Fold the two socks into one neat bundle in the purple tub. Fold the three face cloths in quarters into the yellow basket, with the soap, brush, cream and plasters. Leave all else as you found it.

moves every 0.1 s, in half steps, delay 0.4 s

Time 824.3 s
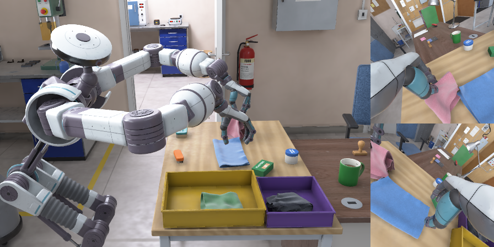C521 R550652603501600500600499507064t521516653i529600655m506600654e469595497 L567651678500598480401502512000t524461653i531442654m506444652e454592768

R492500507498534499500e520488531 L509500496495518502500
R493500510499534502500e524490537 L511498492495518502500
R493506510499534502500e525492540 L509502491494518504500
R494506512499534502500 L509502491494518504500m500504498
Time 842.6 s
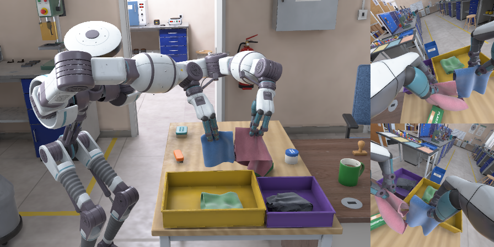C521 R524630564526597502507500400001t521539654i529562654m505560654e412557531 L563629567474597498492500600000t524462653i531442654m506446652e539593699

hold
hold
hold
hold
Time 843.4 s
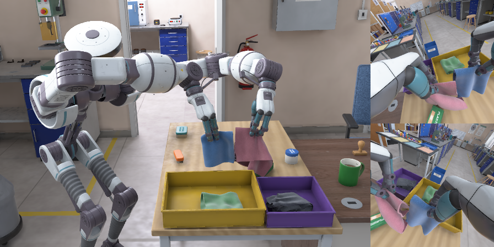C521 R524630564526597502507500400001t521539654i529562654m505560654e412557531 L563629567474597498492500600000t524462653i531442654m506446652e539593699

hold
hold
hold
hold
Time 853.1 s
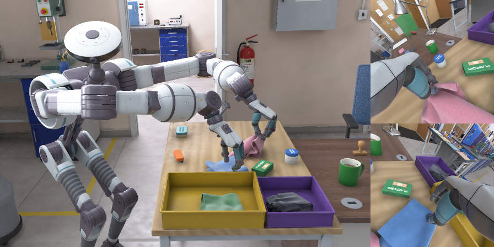C521 R543660573503600508556504418042t521526653i530589655m506589654e428582531 L586662627497599490404500528000t521461653i531442653m506443653e527602752

R492478507501492498500 L504510500
R491478509501492498500 L503510499500498500500
R489478508499494497500e490484497 L503510499
R488476510499494497500e487482495 L502508501500498500500
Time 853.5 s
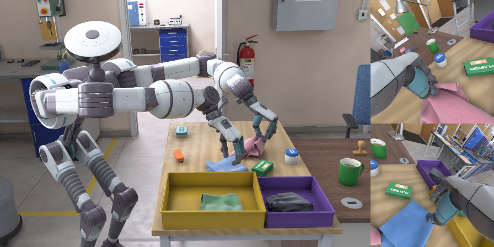C521 R542656573504600507560503420042t521526653i530589655m506589655e425580530 L587664628497599490404500527000t521461653i531442653m506443653e528602751

R487478512500492500500e488484496 L502506501
R486478513500492500500 L503506499501498498500
R486480515499492497500 L503506499
R484480514499492497500 L503504499502498501500
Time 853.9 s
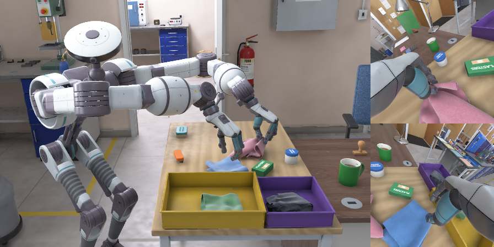C521 R540651575506600507565502424042t521526653i530589655m506589655e423577529 L587666628497599490403500526000t521461653i531442653m506443653e528603750

R482480513501492498500 L502504501
R484482514501494498500 L500502500500498500500
R486484513500494500500 L500502500
R489488512500496500500
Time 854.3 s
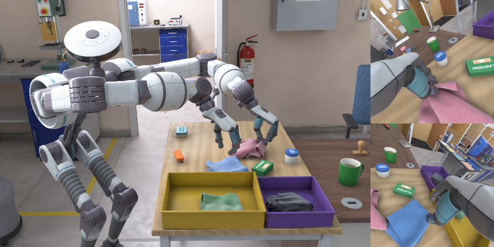C521 R537647578507600507569500427042t521526653i530589655m506589655e420575527 L588667628498600491403500525000t521461653i531442653m506443653e528603750

R492490507500496500500
hold
hold
hold
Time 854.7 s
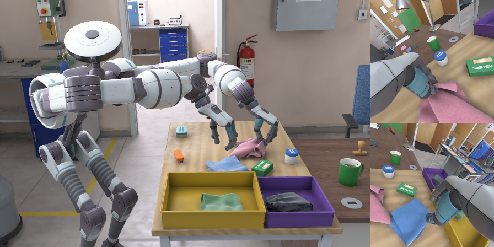C521 R534643580507600507572500431042t521526653i530589655m506589655e418573526 L588668627497600491403500524000t521461653i531442653m506443653e529603749

hold
R499500502 Lt503475492i497512494m501502498
Lt501490497i499493501m500488501
Lt501507500i500478502m500472504
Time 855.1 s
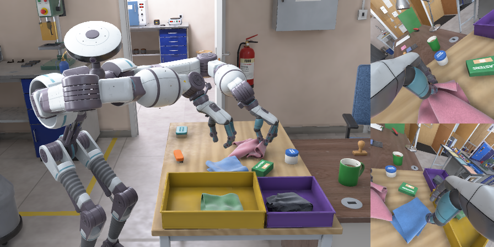C521 R533643581507599507573500432042t521526653i530589655m506589655e417573526 L588668627498600491403500524000t521461653i531442653m506443653e529603749

Lt501515501i502478501m500471502
Lt501518501i501475499m500478500
Lt500510500i500486499m500491499
Lt500503500i500493500
hold
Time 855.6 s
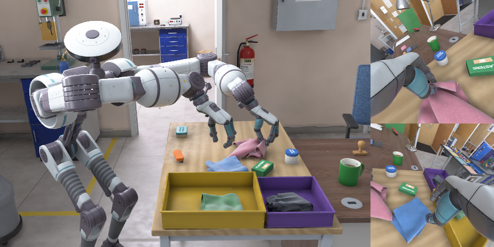C521 R533643581507599507573500431042t521526653i530589655m506589655e417573526 L588668627498600491403500524022t521464653i530424655m506419656e529603749

Lt500499500
Li500501500
hold
hold
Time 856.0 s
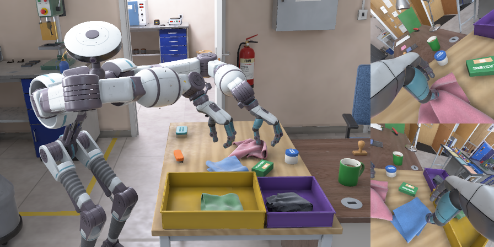C521 R533643581507599507573500431042t521526653i530589655m506589655e417573526 L588668627498600491403500524044t521474653i530410655m506410654e529603749

hold
hold
L502498501
L500494500
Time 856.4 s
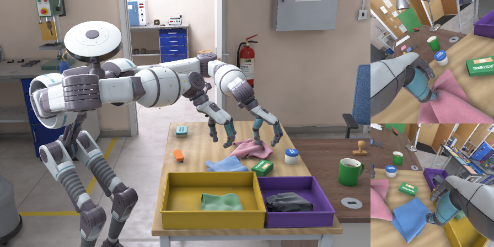C521 R533643581507599507573500431042t521526653i530589655m506589655e417573526 L588668627498600491403500524042t521473653i530411655m506410654e529603749

L500488500
L500486500
L500488500
L500488500
L500490500
hold
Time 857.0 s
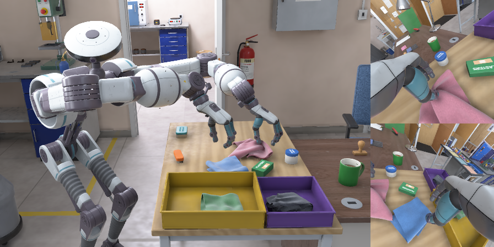C521 R533643581507599507573500431042t521526653i530589655m506589655e417573526 L588666628498600491403500524042t521473653i530411655m506410654e529603750

hold
hold
hold
R497500510500498500500e499494502 L500498500
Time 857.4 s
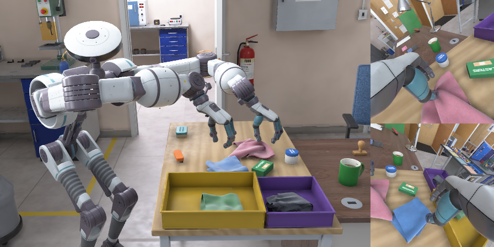C521 R533643581507599507573500431042t521526653i530589655m506589655e417573526 L588664628498600491403500524042t521473653i530411655m506410654e528602750

R494500521500494500500e502490505 L500494500503498499500e501490498
R491500536497490501500 L499490502
R490500546497486501500 L498482504
R494502555499484502500 L500476509500506500500
R498504562499482502500 L500464513497514501500
R504506563499482502500e525496522 L501452525497522501500
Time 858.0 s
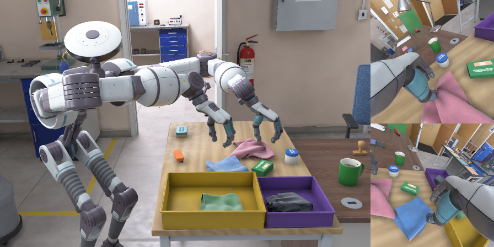C521 R532643585507600507575500434042t521526653i530589655m506589655e418572527 L588663628498600492403500523042t521473653i530411655m506410654e529601749

R506506564497482501500 L499444538496524503500
R507506562497482501500 L499440547495526502500
R506508559497482501500 L499442551495526502500
R506508555499484502500 L498454553496528503500
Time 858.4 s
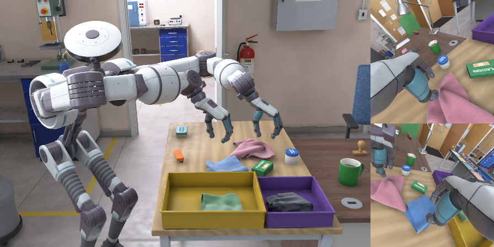C521 R532644598504600506584500445042t521526653i530589655m506589655e422572530 L588655631497600491406500533042t521473653i530411655m506410654e526601754

R506508550499484502500e523500521 L499466551496528503500
R507508548499486502500e524498523 L499478551496526503500
R508508547497488501500e524500523 L498484553498526504500
R508510547497488501500e526504524 L495488554498526504500
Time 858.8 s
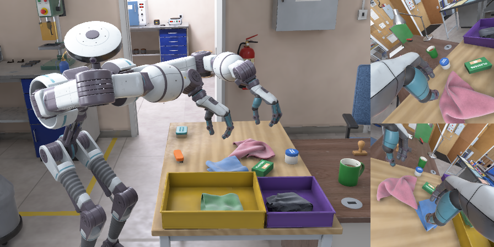C521 R533645610503600505590500456042t521526653i530589655m506589655e427572535 L587644641494599489414500551042t521473653i530411655m506410654e520602764

R509508545497486501500e521504520 L495490554499526502500
R508508542497486501500e520500522 L496490556499526502500
R506510541498488499500 L493492557499528502500
R508510538498488499500 L492492559498528504500
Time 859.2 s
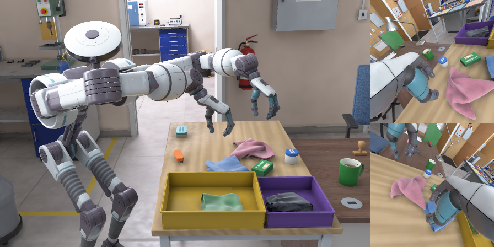C521 R534647619502600503593500463042t521526653i530589655m506589655e433572540 L587641651491599489423500564042t521473653i530411655m506410654e515604772

R508510538499488502500 L492494561498526504500
R509508531499490502500 L493496557501524503500
R507508526497490501500 L494498551501520503500
R506506519498492499500 L493498539499516502500
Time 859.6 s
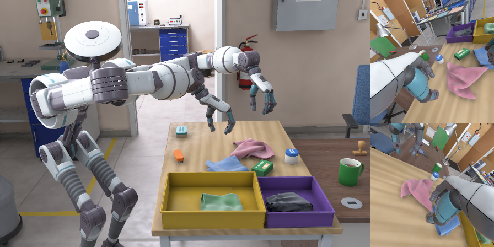C521 R536649628501600501596499473042t521526653i530589655m506589655e437573544 L585639664488599490439500579042t521473653i530411655m506410654e510606779

R504504513500494500500 L494500529499512502500
L498500517
hold
hold
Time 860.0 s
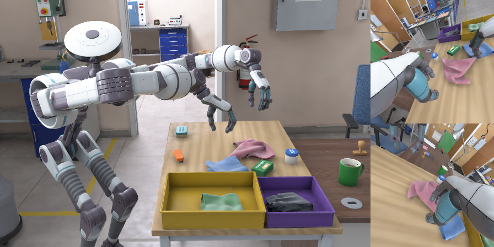C521 R537650633500600500598500479042t521526653i530589655m506589655e440574547 L583638674486599491450501587042t521473653i530411655m506410654e506608783

hold
R505502507500498500500t500502500i500498500m500498500
R510506516498496499500t500503500m500499500e511498514
R515510523498494499500t500507499i500496499m500498499e518502522
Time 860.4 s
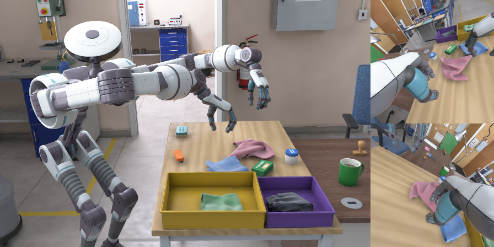C521 R537650633500600500598500480042t521526653i530589655m506589655e440575547 L583638675486599491452500588042t521473653i530411655m506410654e505608784

R519512528499494497500t500501500i500499500m500499500e520506523
R524516532501492498500e521520520
R526520533501492498500e525538517
R527524531499490497500e528562512
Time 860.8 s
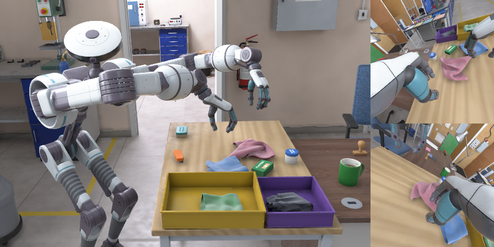C521 R539652637500600500599499483036t521531653i530586654m506587654e442575550 L583638675485599492452500587042t521473653i530411655m506410654e505608783

R526528529499490497500e527576509
R526528524499490497500e523580507
R525532522501492498500e521582508
R523532521501490498500e516578508
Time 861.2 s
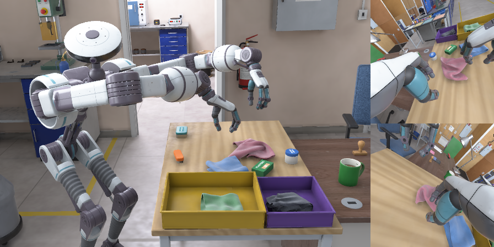C521 R545656643502600499599498489037t521529653i530587655m506587654e447582553 L583638675485599492452500587042t521473653i530411655m506410654e505608783

R522538518501490498500e513578509
R522542514499490497500e512580511
R521542508500492500500e507562508
R516540504500494500500
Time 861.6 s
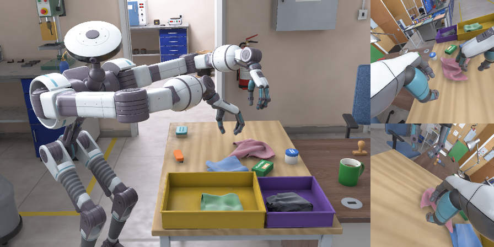C521 R550662648502600500600498496037t521529653i530587655m506587654e452598555 L583638675485599492452500587042t521473653i530411655m506410654e505608783

R514532503
R508530502
R506522501
hold
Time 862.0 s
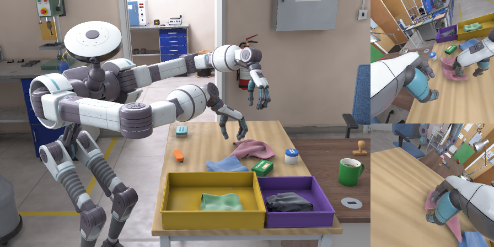C521 R554669649502600500600498501037t521529653i530587655m506587654e454610557 L584638675485599492452500587042t521473653i530411655m506410654e505608783

R503504499
hold
hold
hold
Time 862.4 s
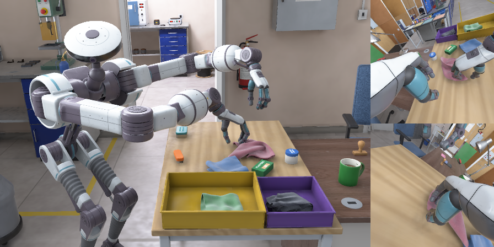C521 R555674650503600500600497501037t521529653i530587655m506587654e454614558 L583638675485599492452500587042t521473653i530411655m506410654e505608783

R500502500
R500504500
R500506500
hold
R500506500
hold
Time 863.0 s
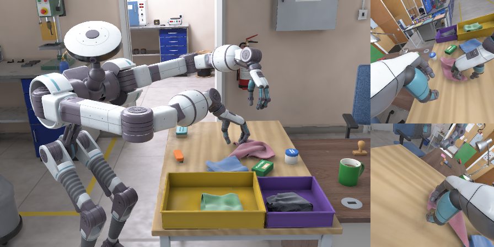C521 R555674650503600500600497501037t521529653i530587655m506587654e454614558 L583638675485599492452500587042t521473653i530411655m506410654e505608783

R498504499
hold
R500502500
Ri501500500
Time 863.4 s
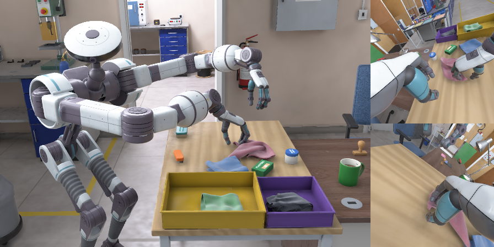C521 R555675650503600500600497501037t521529653i530587655m506587654e454615558 L583638675485599492452500587042t521473653i530411655m506410654e505608783

R500502500
hold
Rt500502500i500499500m500498500
R502502501t500505500i500495500m500495500
R504502500t500505500
R506502501t500505500i500495500m500495500
R504502500t500504500i500495500m500495500
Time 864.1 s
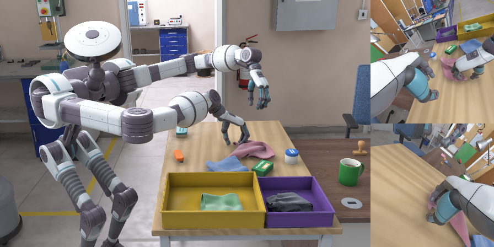C521 R555675650503600500600497501036t521530653i530587655m506586654e454615558 L583638675485599492452500587042t521473653i530411655m506410654e505608783

R504502500t500504500i500495500m500495500
R504502500t500504500i500495500m500495500
R506502501t500504500i500494500m500495500
R504504500t500504500i500494500m500495500
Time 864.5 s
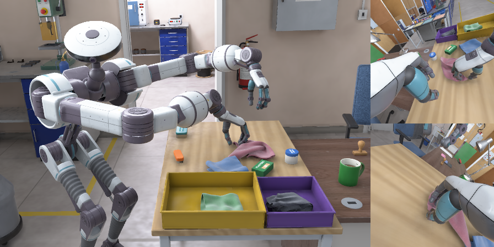C521 R556675650503600500600497501024t522536653i530581655m506580654e454615559 L583638675485599492452500587042t521473653i530411655m506410654e505608783

R504504500t500505500i500494500m500495500
R504504500t500505500i500493500m500495500
R504506500t500505500i500493499m500495500
R504506500t500505500i500492499m500495500
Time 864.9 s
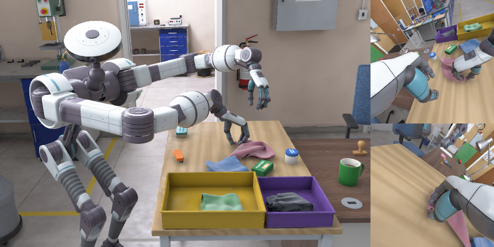C521 R557675650503600500600497501013t522541653i530575655m506573655e455615559 L583638675485599492452500587042t521473653i530411655m506410654e505608783

R504504500t500505500i499493499m500495500
R504504502t500506500i499499500m500495500
R505506503t500507499m500494499
Rt500504498i500497499m500499499
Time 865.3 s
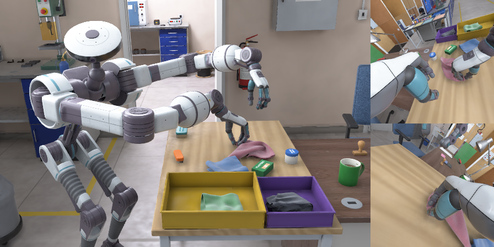C521 R558675650503600500600497501003t522545654i530570655m506568655e455615560 L583638675485599492452500587042t521473653i530411655m506410654e505608783

R504504500t501514495i500489497m501496498
Rt502524491i499483494m501493496
Rt504532487i499479491m501490495
hold
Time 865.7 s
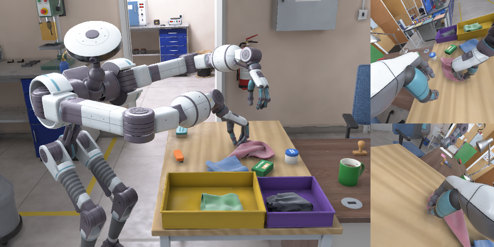C521 R559675650503600500600497501000t521546654i530568655m506564654e455615561 L583638675486599492452500587042t521473653i530411655m506410654e505608783

hold
hold
R500498500
R499494502
R500486500
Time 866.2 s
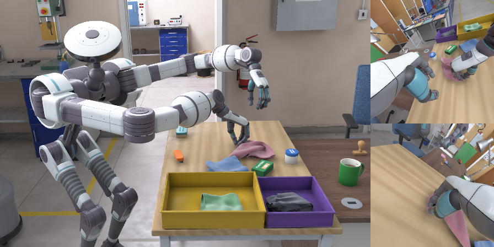C521 R559675650503600500600497501000t521548653i531565655m506563654e455615561 L583638675485599492452500587042t521473653i530411655m506410654e505608783

R500480500
R499472497
R498470499
R498468499501500498500
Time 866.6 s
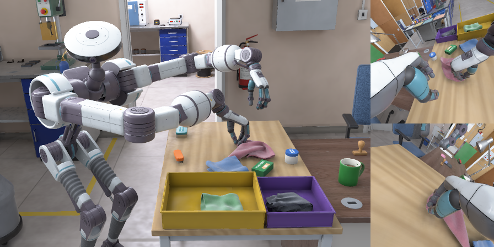C521 R559674650503600500600497501000t521549653i531565655m506563654e455615561 L583638675485599492451500587042t521473653i530411655m506410654e505608783

R496468498501502498500e496478494
R496468495
R494468495500502500500
R492470494500502500500
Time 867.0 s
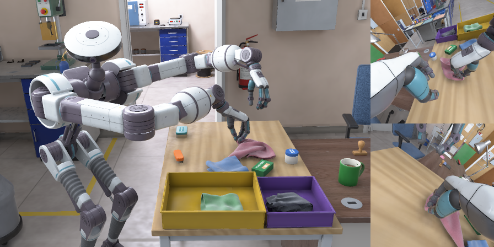C521 R559668650503600500600497501000t521549653i531565655m506563654e455612560 L583638675485599492452500587042t521473653i530411655m506410654e505608783

R490470493498504499500
R490472493
R492476494501502498500
R495482493
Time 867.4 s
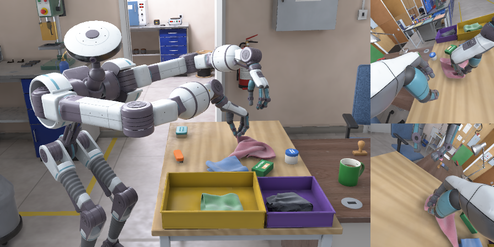C521 R558662649504600500600496499000t521549653i531565655m506563654e454608559 L583638675485599492452500587042t521473653i530411655m506410654e505608783

R496488495
R496492498
hold
hold
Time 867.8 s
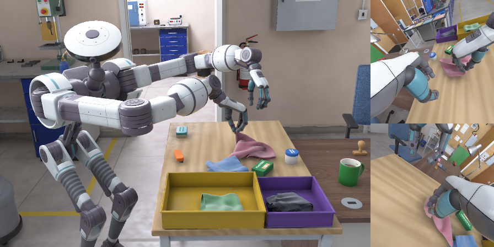C521 R556657647505600500600495498000t521549653i531565655m506563654e453606557 L583638675485599492452500587042t521473653i530411655m506410654e505608783

hold
R499494497500502500500
R496486494e497484496
R493474487500502500500
R491468482500504500500
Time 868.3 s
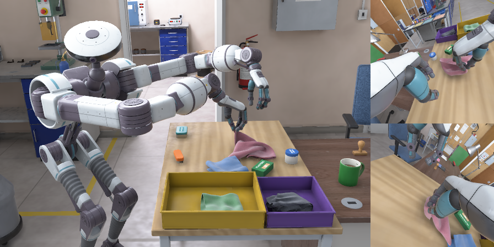C521 R556656647505600500600495498000t521549653i531565655m506563654e453606556 L583638675485599492452500587042t521473653i530411655m506410654e505608783

R491460478
R490458475500506500500
R489456474e486466484
R487458473499506502500e485454486
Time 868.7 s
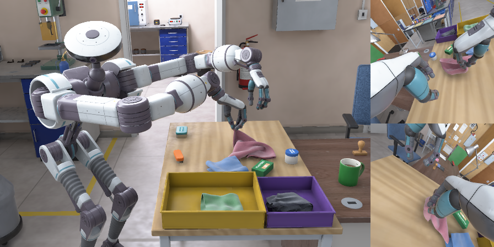C521 R554651645505600500600495496000t521549653i531565655m506563654e452602555 L583638675485599492452500587042t521473653i530411655m506410654e505608783

R489456470e483454485
R488460471500506500500e480464481
R489458470500506500500e480470481
R487460469500506500500e480462483
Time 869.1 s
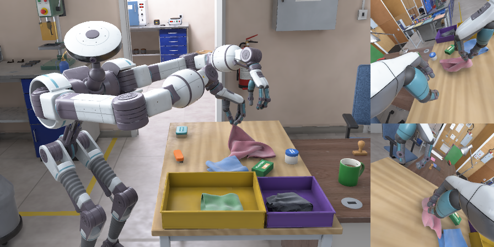C521 R552642638505600500600495492000t521549653i531565655m506563654e449596551 L583638675485599492452500587042t521473653i530411655m506410654e505608783

R486460470498506499500e478458482
R484462469498508499500e478468482
R483462467500508500500e477476479
R486464466500506500500
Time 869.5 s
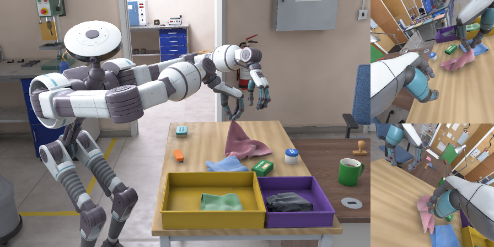C521 R549633632505600499599495488000t521549653i531565655m506563654e445589547 L583638675485599492452500587042t521473653i530411655m506410654e505607783

R486468466500506500500
R488474471500506500500
R491478478 L500500500
R492484485500504500500
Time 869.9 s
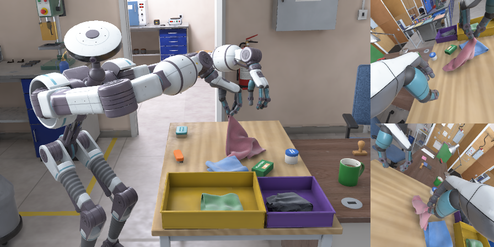C521 R547627626506600499598494483000t521549653i531565655m506563654e440583544 L583638675485599492452500587042t521473653i530411655m506410654e505607784

R496492491
hold
hold
hold
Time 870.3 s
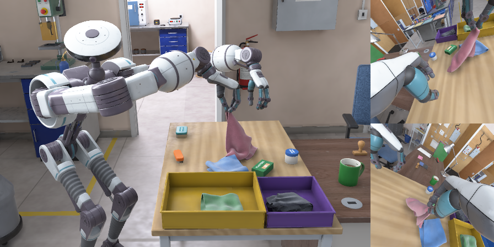C521 R544622621506600499598493480000t521549653i531565655m506563654e437581541 L583638675485599492452500587042t521473653i530411655m506410654e505607784

hold
hold
hold
hold
R499492497500504500500 Le504512497
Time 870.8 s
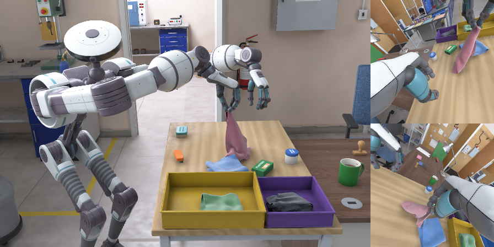C521 R544622621506600499598494480000t521549653i531565655m506563654e437581541 L583638675485599492452500587042t521473653i530411655m506410654e505607784

R500482496502508501500
R501472494504512500500
R500462491504516500500
R497464492504520500500
R499464493505522503500
R502470492505526503500e503476515
R503478490504528500500t504529488e503476515
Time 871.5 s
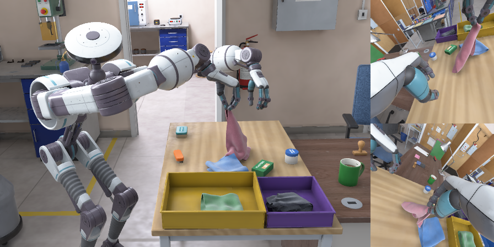C521 R545618620506600500596494473000t521549653i531565655m506563654e437579541 L584638675486599492452500587042t521473653i530411655m506410654e505609783

R501484494504530500500e505480516
R501484494504530500500e508480520
R502486496504530500500e509478522
R502490496504530500500e510484521
